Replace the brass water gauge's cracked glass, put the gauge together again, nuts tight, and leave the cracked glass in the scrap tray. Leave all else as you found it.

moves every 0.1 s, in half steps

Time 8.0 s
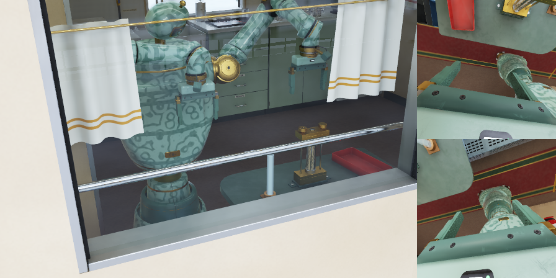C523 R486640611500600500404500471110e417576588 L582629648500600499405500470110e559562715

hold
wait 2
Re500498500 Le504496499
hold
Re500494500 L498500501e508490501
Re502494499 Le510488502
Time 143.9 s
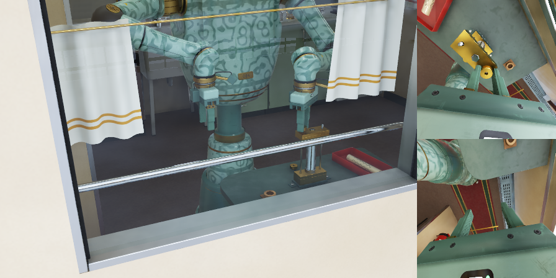C523 R492637591499600501535501406064e428550578 L570643594500600500436500423026e608599655

L501500502498618501500e497504503
L501500502498616501500
L501500502498616501500
L501500502498616501500e498502501
L501500502500618500500
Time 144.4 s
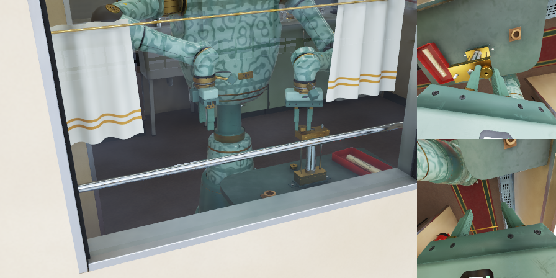C523 R492637591499600501534501406064e428550578 L570643594500600499402500521026e607599655

L501500502500618500500e497504503
L503500503501618502500
L504500502501618502500
L504500502498616501500e500502503
L504500502500616500500
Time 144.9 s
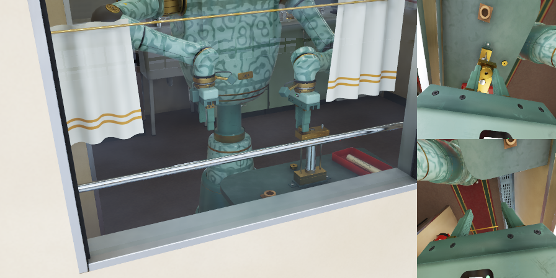C523 R492637591499600501535501406064e428550578 L569643594500600499473500596026e607600655

L504500502500618500500e497502500
L503500500500618500500
L504500499500592500500
L504500499500544500500
hold
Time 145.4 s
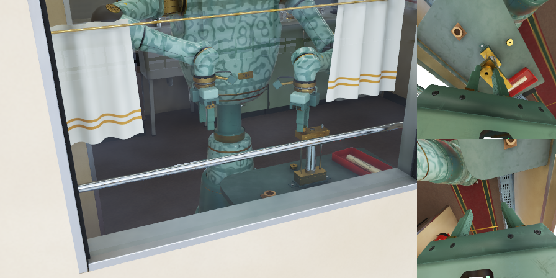C523 R492637591499600501535501406064e428550578 L569643595500600500555500584026e607600655

hold
L504500499500498500510
hold
hold
hold
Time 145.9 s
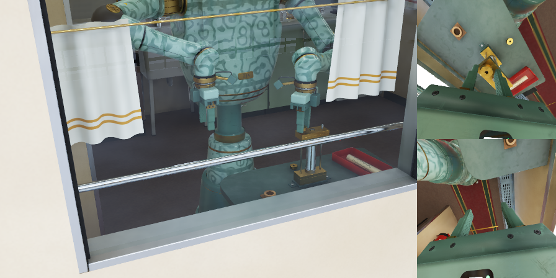C523 R493637591499600501535501406064e428550578 L570643594500600500555500584036e607600655

L498498501500492500500
L498498501500452500500e497504503
L498500501500408500500
L500500500500388500500
L500500500500384497500e500500500
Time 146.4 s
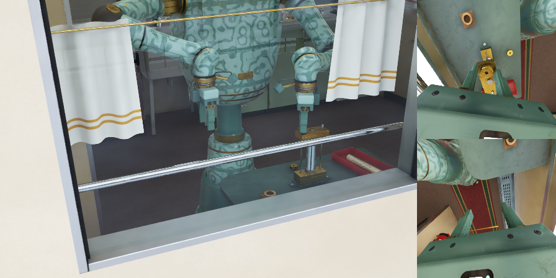C523 R492637591499600501535501406064e428550578 L570643594499600500502500600036e607600656

L500500500502382499500
L498500501500382500500
L501498502500384500500e500500500
L501498502502384499500
L498500501502384499500
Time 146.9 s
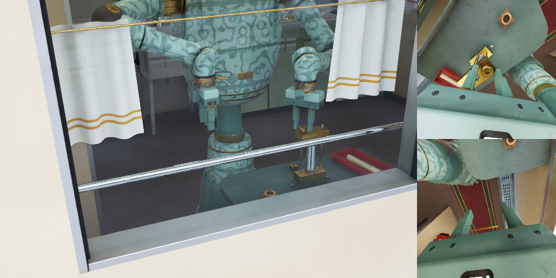C523 R492637591499600501535501406064e428550578 L570643594500600500412500548036e607600655

L498500501500382500500e500500500
L500498500500382500500
L501498502500384500500
L501500502502384499500e500500500
L500500500502384499500
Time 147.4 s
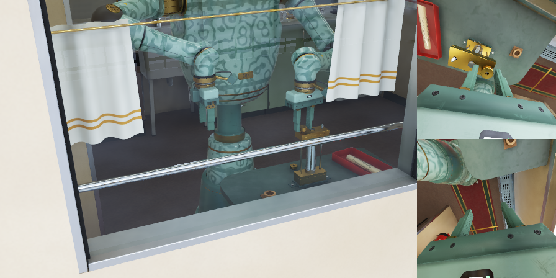C523 R492637591499600501535501406064e428550578 L570643595500600500417500445036e608599655

L498500501500384500500
L500498500500390500464e501500502
L500498500500430500500
hold
hold
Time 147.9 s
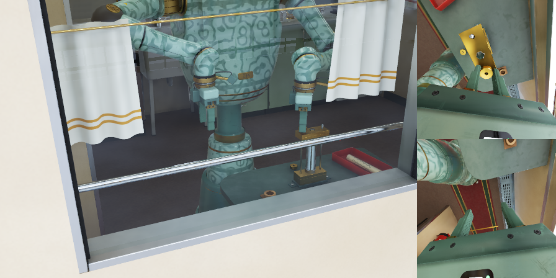C523 R492637591499600501535501406064e428550578 L570643594500600500476500403027e608599655

L500500500500508500500
L500500500500548500500
L500500500500592500500
L500500500498612501500e497504503
L501500502498616501500
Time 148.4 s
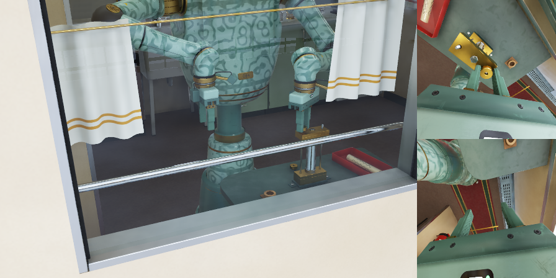C523 R492637591499600501535501406064e428550578 L570643594500600500428500430027e608599655

L501500502498618501500
L501500502498616501500e498504504
L501500502498616501500
L501500502498618501500
L501500502500618500500e500502503
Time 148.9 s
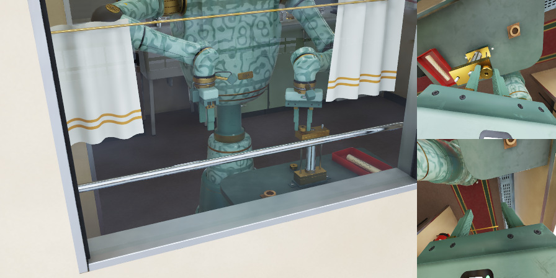C523 R492637591499600501535501406064e428550578 L570643594500600499405500531027e607599655

L503500503500618500500
L503500503501616502500
L504500502501616502500e498502501
L504500502500618500500
L504500502500618500500
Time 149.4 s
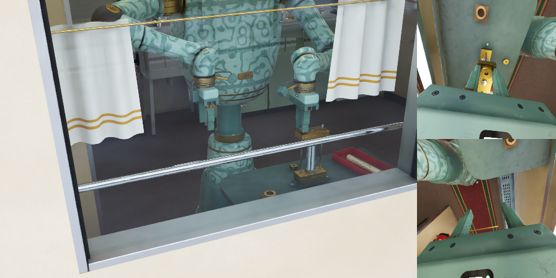C523 R492637591499600501535501406064e428550578 L569643594500600500483500599027e607600656

L504500502500618500500e498502501
L504500499500610500500
L504500499500568500500
L504500499500524500500
hold
